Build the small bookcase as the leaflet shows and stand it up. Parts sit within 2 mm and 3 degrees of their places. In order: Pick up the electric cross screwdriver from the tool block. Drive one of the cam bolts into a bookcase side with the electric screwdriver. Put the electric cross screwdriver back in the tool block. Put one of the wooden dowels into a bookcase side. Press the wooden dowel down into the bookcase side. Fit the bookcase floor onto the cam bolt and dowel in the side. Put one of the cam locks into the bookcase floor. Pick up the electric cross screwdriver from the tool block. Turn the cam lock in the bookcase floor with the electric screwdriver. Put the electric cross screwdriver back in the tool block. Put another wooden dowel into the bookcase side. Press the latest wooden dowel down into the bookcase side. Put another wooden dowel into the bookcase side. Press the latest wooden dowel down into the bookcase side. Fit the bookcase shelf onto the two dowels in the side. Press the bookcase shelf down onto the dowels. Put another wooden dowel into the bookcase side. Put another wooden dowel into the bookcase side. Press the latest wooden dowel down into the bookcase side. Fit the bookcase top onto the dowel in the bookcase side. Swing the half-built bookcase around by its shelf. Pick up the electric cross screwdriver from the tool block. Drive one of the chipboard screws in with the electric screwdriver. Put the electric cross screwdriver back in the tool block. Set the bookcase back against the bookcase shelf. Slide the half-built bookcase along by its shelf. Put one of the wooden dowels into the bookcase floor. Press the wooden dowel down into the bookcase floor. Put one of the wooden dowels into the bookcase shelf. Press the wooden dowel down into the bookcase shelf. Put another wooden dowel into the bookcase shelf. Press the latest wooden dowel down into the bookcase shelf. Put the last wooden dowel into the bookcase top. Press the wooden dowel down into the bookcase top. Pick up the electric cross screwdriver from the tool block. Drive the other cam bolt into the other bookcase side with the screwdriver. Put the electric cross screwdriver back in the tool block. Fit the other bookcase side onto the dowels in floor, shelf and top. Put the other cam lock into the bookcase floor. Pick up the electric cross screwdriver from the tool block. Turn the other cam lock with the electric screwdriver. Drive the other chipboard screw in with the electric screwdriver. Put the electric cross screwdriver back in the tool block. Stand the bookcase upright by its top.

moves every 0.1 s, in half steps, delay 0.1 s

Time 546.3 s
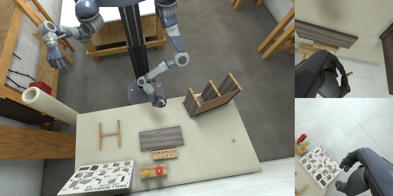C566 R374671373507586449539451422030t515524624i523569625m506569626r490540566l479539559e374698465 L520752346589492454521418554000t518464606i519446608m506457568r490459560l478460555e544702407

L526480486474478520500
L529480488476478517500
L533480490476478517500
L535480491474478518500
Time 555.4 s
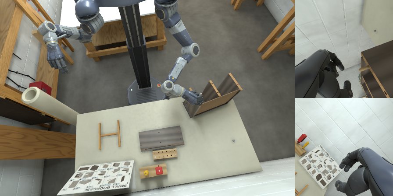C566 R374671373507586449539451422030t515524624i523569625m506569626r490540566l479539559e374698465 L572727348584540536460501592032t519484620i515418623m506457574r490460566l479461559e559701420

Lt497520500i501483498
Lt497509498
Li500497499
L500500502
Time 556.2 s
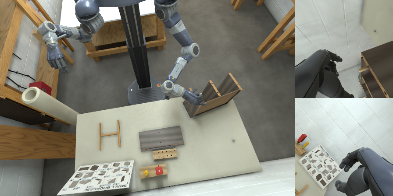C566 R374671373507586449539451422030t515524624i523569625m506569626r490540566l479539559e374698465 L572727348583544535460501592064t515508624i515402625m506457574r490460566l479461559e560702421

L502500502492508531500t500488500i500512500
L502500502491506536500t500488500i500512500
L502500500489506536500t500488500i500511500
L502502500489508536500t500488500i500512500
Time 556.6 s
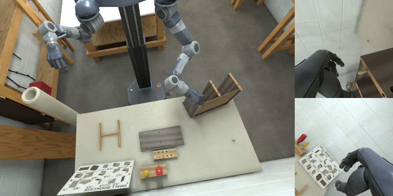C566 R374671373507586449539451422030t515524624i523569625m506569626r490540566l479539559e374698465 L571728347571564528465498594040t515492624i515417625m506457574r490460566l479461559e561704427

L502502500489508536500t500489500i500512500e508506531
L504500499489506536500t500491500i500512500
L504500499490506534500t500491500i500512500
L502502500491508536500t500491500i500506500
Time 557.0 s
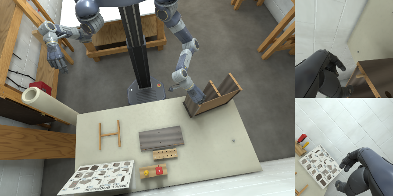C566 R374671373507586449539451422030t515524624i523569625m506569626r490540566l479539559e374698465 L571729346553583519471497596020t515479625i515431626m506457574r490460566l479461559e562705434

L504502499489508536500t500496500
L504502499489508536500t500496499i500507498m500500499r500500499
L504504499489508536500t500497500i500502500m500500501r500500501
L504504499488506534500t500498500i500502500r500500501
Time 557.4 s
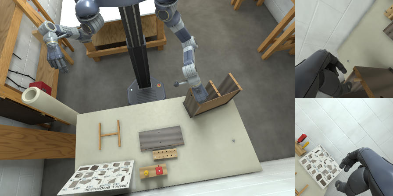C566 R374671373507586449539451422030t515524624i523569625m506569626r490540566l479539559e374698465 L571730345529595509478497598010t515472624i515439625m507457573r490460565l479461559e561707439

L504504499490506534500t501494499i501504499m500500499r500500498l500500499e502500518
L504504499490506532500t500499500i500501500m500499500r501500500l500500501
L504502499492506527500t500496499i500504499m500500499r500500499l500500499
L502500502494504519500t499500501i499497501m500500501r500500501l500500501
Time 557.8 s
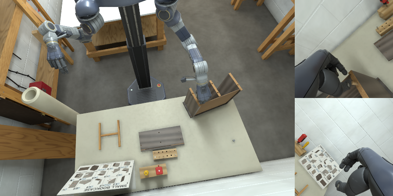C566 R374671373507586449539451422030t515524624i523569625m506569626r490540566l479539559e374698465 L571732344505600501483500599005t516469624i516441625m507457573r490460565l478461559e561707442

hold
hold
L498500502
Li500499500
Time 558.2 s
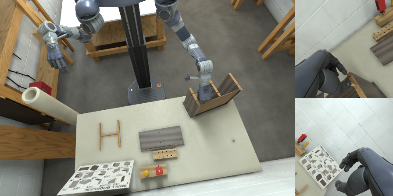C566 R374671373507586449539451422030t515524624i523569625m506569626r490540566l479539559e374698465 L571732344500600500484500599006t515468625i515439626m507457574r490460566l478461560e561707443

hold
hold
L501504504
L501508506
L501508504
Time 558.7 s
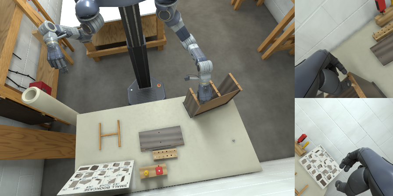C566 R374671373507586449539451422030t515524624i523569625m506569626r490540566l479539559e374698465 L571733344500600500484500599006t515468625i515438625m507457574r490460566l478461560e560708443

L500506502
L498508502
L498510502
L500514502
